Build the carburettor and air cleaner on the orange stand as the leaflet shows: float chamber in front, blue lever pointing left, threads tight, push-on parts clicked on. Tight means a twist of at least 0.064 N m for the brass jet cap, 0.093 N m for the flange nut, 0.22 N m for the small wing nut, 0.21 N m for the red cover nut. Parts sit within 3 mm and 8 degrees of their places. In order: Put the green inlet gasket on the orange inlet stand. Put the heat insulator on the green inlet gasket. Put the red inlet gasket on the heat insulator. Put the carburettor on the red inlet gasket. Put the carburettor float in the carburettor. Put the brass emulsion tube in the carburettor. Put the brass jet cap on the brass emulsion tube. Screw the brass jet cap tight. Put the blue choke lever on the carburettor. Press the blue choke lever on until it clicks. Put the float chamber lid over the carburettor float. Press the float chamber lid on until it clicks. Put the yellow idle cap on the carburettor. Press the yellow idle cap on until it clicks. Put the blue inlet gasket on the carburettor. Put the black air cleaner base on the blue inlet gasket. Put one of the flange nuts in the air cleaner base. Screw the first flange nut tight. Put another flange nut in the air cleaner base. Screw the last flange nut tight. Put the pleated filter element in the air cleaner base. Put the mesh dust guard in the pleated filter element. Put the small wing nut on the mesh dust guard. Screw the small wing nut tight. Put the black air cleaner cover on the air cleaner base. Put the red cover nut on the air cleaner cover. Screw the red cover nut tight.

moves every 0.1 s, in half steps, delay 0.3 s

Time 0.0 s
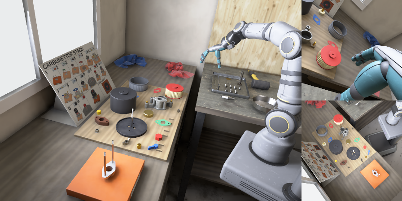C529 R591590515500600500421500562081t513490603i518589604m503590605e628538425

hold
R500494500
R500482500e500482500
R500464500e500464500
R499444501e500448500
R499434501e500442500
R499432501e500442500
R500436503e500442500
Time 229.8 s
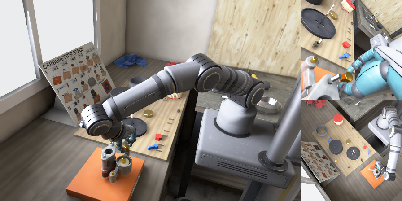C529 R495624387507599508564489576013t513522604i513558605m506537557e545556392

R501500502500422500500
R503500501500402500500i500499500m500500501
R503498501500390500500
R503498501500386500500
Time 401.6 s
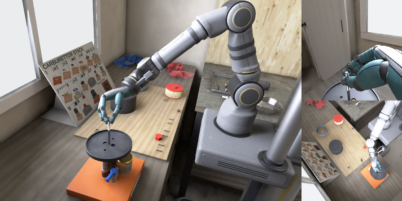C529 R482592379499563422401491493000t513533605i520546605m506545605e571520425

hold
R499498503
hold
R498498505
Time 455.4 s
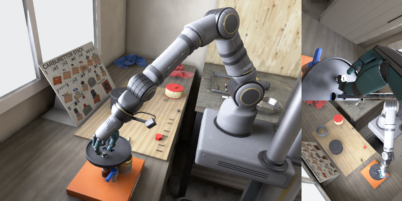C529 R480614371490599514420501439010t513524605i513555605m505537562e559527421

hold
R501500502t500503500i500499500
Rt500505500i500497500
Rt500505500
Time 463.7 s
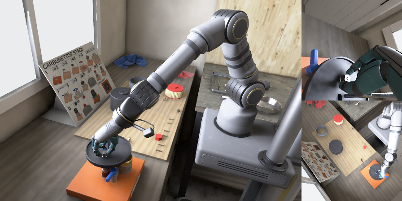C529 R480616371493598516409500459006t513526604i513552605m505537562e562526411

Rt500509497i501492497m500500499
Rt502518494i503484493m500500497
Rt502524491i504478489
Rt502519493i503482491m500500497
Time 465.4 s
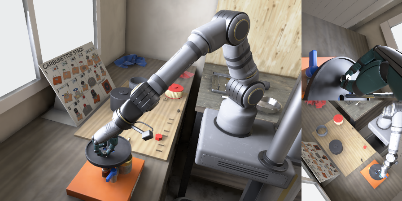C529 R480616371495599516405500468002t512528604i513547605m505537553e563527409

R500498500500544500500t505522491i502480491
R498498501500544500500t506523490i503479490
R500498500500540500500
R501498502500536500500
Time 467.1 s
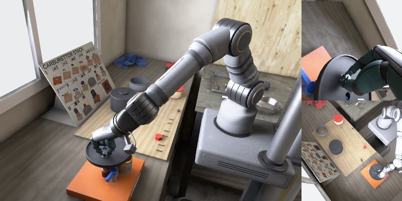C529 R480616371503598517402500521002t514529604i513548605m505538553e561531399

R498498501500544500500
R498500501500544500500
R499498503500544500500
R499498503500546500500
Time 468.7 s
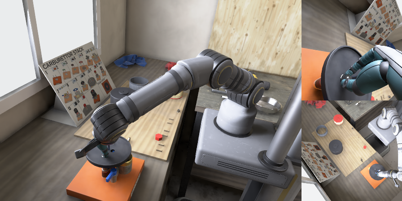C529 R480616371515599508456500590002t512529604i513548605m505538553e550551388

hold
hold
hold
hold
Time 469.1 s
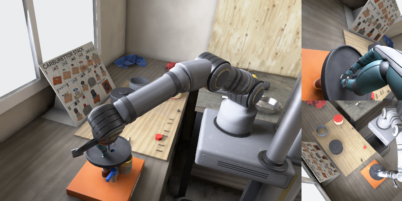C529 R480616371515599507460500592002t512529604i513548605m505538553e549553388

Rt503512496i502489496
Rt500499500i500499500
Ri500501500
Rt500498500i500501500
Rt500498500i500501499
Rt500497500i500501499
Rt500497500i499503499
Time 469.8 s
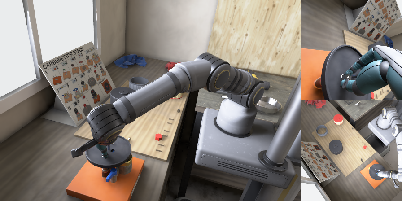C529 R479616371516599507460500592005t512527604i513551606m505538553e549553388

hold
hold
Rt501499500i500501500m500500502
Rm500498504
Rm500499507
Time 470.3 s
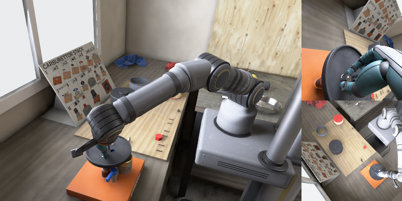C529 R480616371516599507460500592010t512524604i513554605m505538553e549553388

Rm500500504
Rm500501503
Rm500500502
Rm500500502
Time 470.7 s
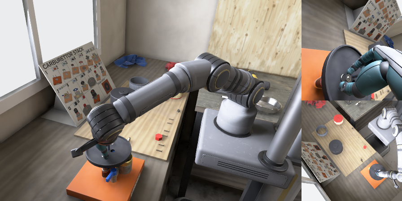C529 R480616371516599507460500592010t513524604i513555605m505537558e549553388

Rm500500502
R501500502500488500500
R501500502500468500500
R501498502500442500500m500500501
R503498501500418500500
R502498499500402500500
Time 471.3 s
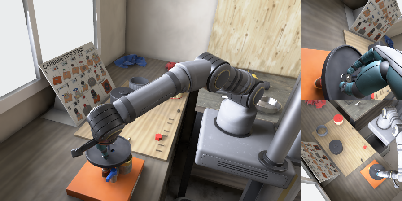C529 R480616371516599507459500591010t513524604i513555605m505537561e549553388

R504498500500394500500
R504498500500392500500
R504498500500394500500
R504500500498402501500
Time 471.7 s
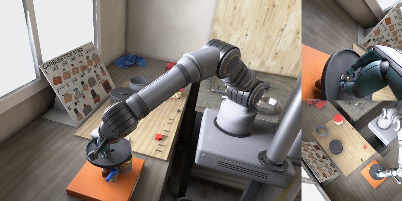C529 R479616371512598512429500571010t513524604i513555605m505537562e555542391

R503500501498416501500
R503500501498436501500
hold
Rt500503501i500497501
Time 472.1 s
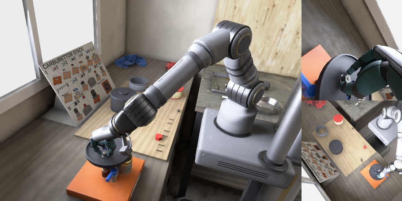C529 R480616371504598517402500521010t513524604i513555605m505537562e561532399

hold
Rt500504500i500495500
Rt500505500i501493500
R499498503500500500500t500505500i501493500
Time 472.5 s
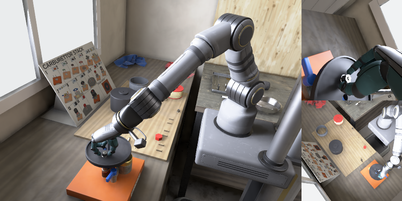C529 R480616371499598517400500494009t513524604i513555605m505537562e563528403

Rt500501499i500497499
Rt501510497i502490496m500500499
Rt502519492i504482491m500500497
Rt503525489i505477488
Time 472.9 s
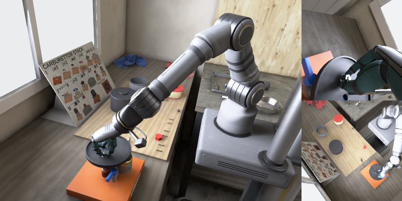C529 R480616371499599517400500493004t513527605i513550607m505537562e563528403

Ri502478489m500500497
Rt504522491i498483491m500500497
Rt506518493i502482491
Rt505499502i499501502m500499504
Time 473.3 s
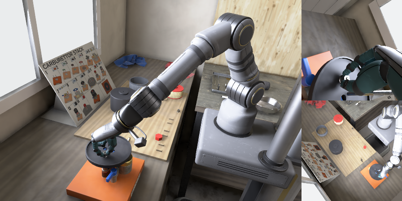C529 R480615370498599517400499493000t511530603i519543604m505537560e563528403

Rt505501502
Ri499500501
Rt505505499i500497498
Rm500501499
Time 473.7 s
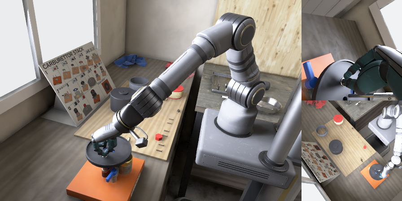C529 R480614369498599516400499493000t508534602i515543604m505537557e564528403

R498514516502508499500t505506499i500494498m500500498
R498514516502520499500
R498514516501532497500m500500498
R498514516501544497500
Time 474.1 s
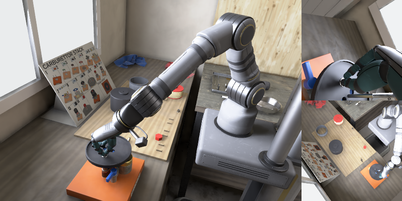C529 R480614369498599516400499493000t508533603i515543605m505537562e564528403

R498514516501552497500
R498514516502558499500t505507498
R500514515502558499500
R500514515502558499500
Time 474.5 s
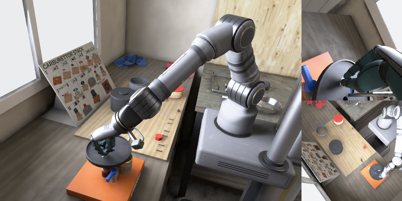C529 R480614369500599516400500505000t508533604i514544605m505536559e563529401

R501514514502558499500
R501514514502558499500
R503514514502558499500
R503514514501558497500
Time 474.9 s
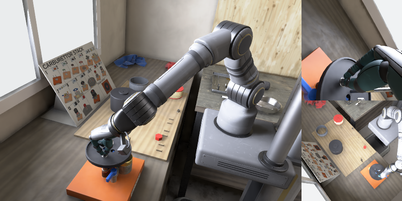C529 R479614369505599515406500534000t508534604i514544606m505536559e561533397

R505514513501560497500
R505514513501560497500
R507516512501558497500
R508516510501554497500
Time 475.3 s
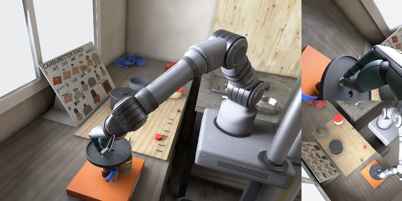C529 R479614370509599513420500560000t508534604i514544606m505537559e557539393

R508516510503548497500
R510516509504542499500
R509516507504532499500
hold
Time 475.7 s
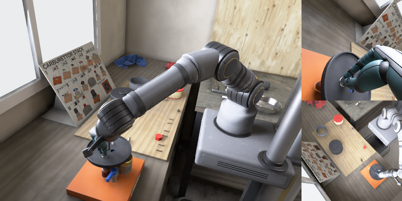C529 R478614370513599509442501581000t509533604i514544606m505537559e553546389

R510516505501510497500
R510516505
hold
hold
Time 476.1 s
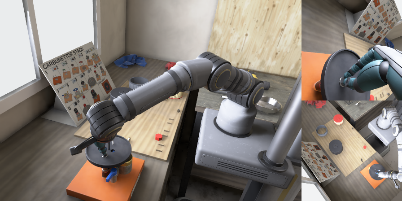C529 R478614371514599507458500591000t509533604i514544606m505537559e549553388

R501498502500500500500
hold
hold
hold
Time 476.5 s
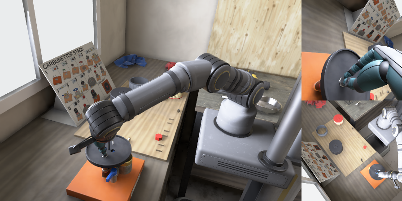C529 R478614371515599507460500592000t509533604i514544606m505537559e549553388

hold
R501500502
hold
Ri502492497
Rt504509497i502491496m500500499
Rt504507498i501492497
Rt503500499i499500499m500500501
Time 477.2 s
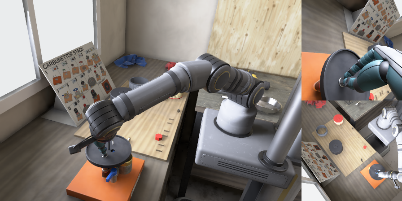C529 R478614371515599507460500592000t510533604i515544606m505537559e549554388

Rt503493501i499508500m500500503
Rt503490501i499511500m500500504
hold
hold
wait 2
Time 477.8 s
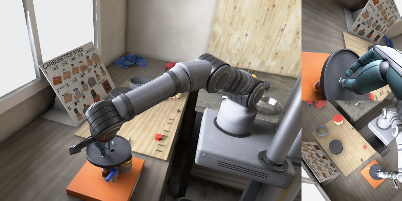C529 R478614371515599507460500591005t513527605i513552605m506537562e549554388

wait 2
R505506502501480497500
R510514503501456497500
R511514502501430497500
R510510503500412500500
R506504500500400500500
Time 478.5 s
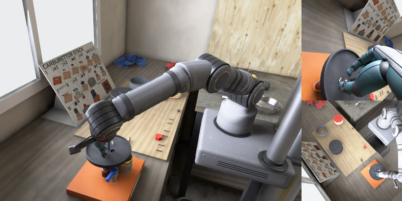C529 R478614371515599507458500591010t513523605i513555605m506537562e549553388

R504500500500394500500
R504498500500394500500
R504498500500398500500
R504500500500412500500
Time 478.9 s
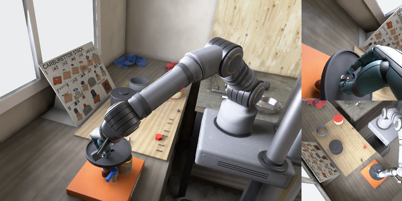C529 R479616371511598513425500567010t513523605i513555605m506537562e556541391

R503500501498428501500
R503500501497452499500
Rt500504500i500497500
Rt500506500i500495500
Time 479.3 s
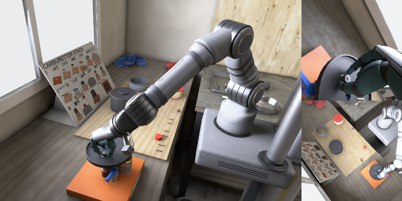C529 R480616371503598518402500518010t513523605i513555605m506537562e562531398

R499498503500498500500t500506500i500495500
Ri500495500
Ri500498499
Rt501512496i502490496m500500499
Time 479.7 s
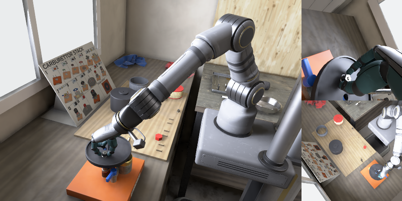C529 R480616371500599517400500497006t513526605i513553605m506537562e563529402

Rt502521492i503482493m500500497
Rt502526489i504478490
Rm500500497
Rt502525489i505478490m500500497
hold
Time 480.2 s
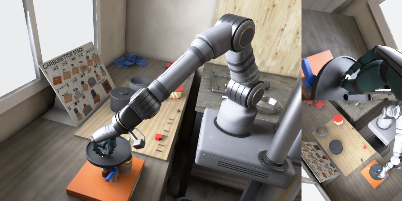C529 R480616371499598517400500497002t513528605i513549605m506537561e563529402

Ri504478490m500500497
hold
hold
R500500504500506500500m500500498
R498500507500518500500
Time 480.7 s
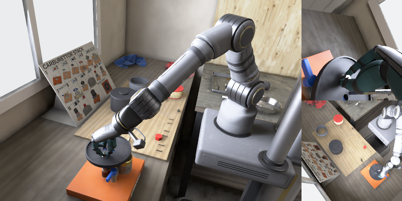C529 R480616371499598517400500497002t514529605i513549605m506537556e563529402

R497500508500530500500
R497500508500542500500m500501498
R497498510500550500500
R497500510500554500500
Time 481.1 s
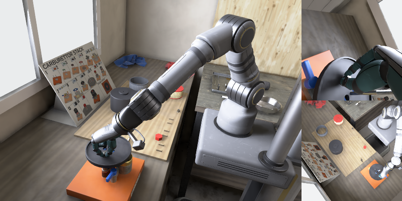C529 R480616370500599517400500501000t514531604i515547605m506537554e563529401

R497500510500556500500
R499500509502556499500
R499500509502556499500
R499500509502556499500
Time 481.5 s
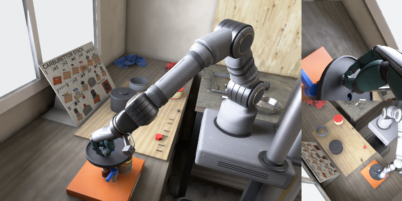C529 R480616370504599516403500526000t515531604i515546605m506538553e562532398

R501498508500556500500
R501498508500558500500
R501498508500558500500
R501500508502556499500
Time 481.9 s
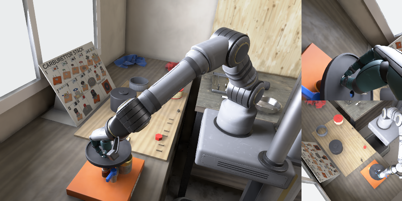C529 R479616370509599514415500553000t515531604i515546605m506538553e559536393

R503500507502554499500
R503500507500552500500
R503500507500548500500
R505498507499542498500
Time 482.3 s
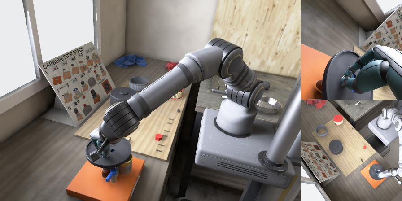C529 R479616370513599511434500575000t515531604i515546605m506538553e555543390

R504498505499530498500
hold
hold
R506498504502504499500
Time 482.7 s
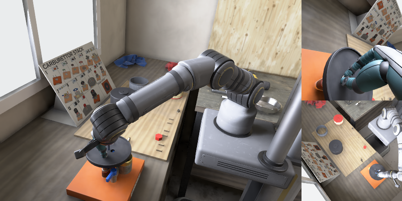C529 R479616371515599508454500589000t515531604i515546605m506538553e551550388

hold
hold
hold
R503498503500500500500
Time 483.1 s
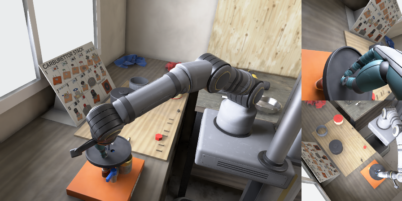C529 R479616371515599507459500591000t515531604i515546605m506538553e550553387

hold
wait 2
R503498503t499514495i501488495
Rt500502499i500498499
Rt500499500i500501500
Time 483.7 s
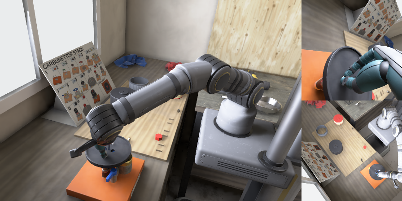C529 R479616371515599507459500591000t515531604i515546605m506538553e549554387

Rt500499500i500501500
Rt500499500i500501500
Rt500498500i500502500
Rt499495500i500505500m500499503
Rt498494500i499507500m500499506
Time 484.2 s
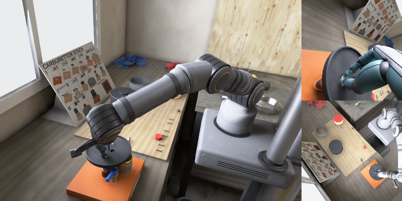C529 R479616371515599507460500591002t515529604i514549605m506538553e549554387

Rt498496500m500498506
Rt498499500i498502500m499500506
Ri499500500
Rm500500502
Rm500500502
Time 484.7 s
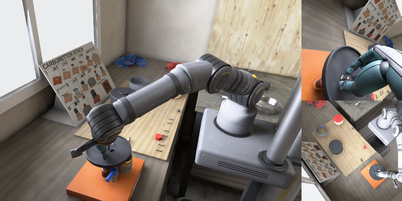C529 R479616371516599507460500591010t514523605i514555605m506537558e550554387

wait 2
R501500502500480500500
R503500503500456500500
R504500500500430500500
R506498500500412500500
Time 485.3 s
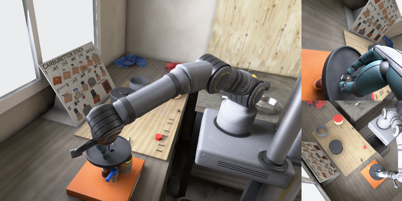C529 R479616371516599507460500591010t513524605i513556605m505536562e550554387

R504498500500400500500
R504498500500394500500
R504498500499394498500
R504500500499398498500
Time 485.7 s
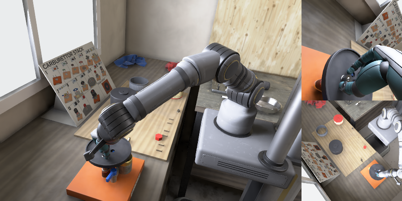C529 R479616371513599512435500576010t513524605i513556605m505536562e555544389

R504500500497412499500
R503498501498428501500
R503498501498452501500
R501498502t500503500i500498500
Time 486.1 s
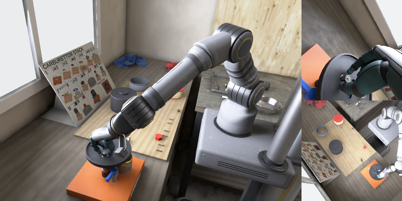C529 R480616371505598517405500530010t513524605i513556605m505536562e561533396

Rt500505500i500496500
Rt500505500i500496500
Rt499500500i500496500
Rt500499499i501496500
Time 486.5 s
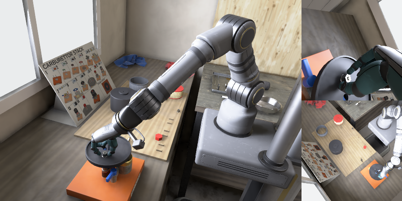C529 R480616371500598517400500498009t513524605i513555605m505536562e564529401

Ri501495500
Rt501507499i501496499
Rt501515496i501490496m500500498
Ri501491496m500500497
hold
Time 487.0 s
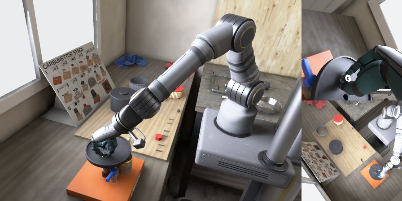C529 R480616371499599517400500497006t513525604i514550606m505536562e564529401

Ri502490497m500500497
Ri502490496
Rt501515495i502487495m500500497
Rt501516494i502486494
Rt501518494i502485494m500500497
